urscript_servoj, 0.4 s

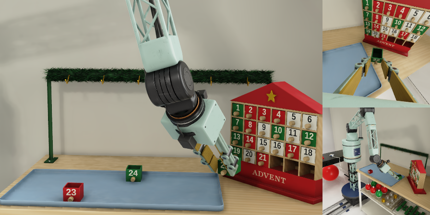R joints 21 66 97 86 45 24, 905 -74 103, 40 61 -69, 83 -55 -1, 43. Torso joints 341. Base. Camera 796 -1362 448, -4 99 -15, 100 4 1
servoj([0.3598, 1.1525, 1.6944, 1.5036, 0.7887, 0.4207])
rq_move(193)
set_torso([0.341])
set_base([0.000, 0.000, 0.0000])

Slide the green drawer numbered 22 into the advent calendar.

servoj([0.2663, 1.1818, 1.6784, 1.8850, 0.7311, 0.3568])
rq_move(206)
set_base([0.000, 0.000, 0.0001])
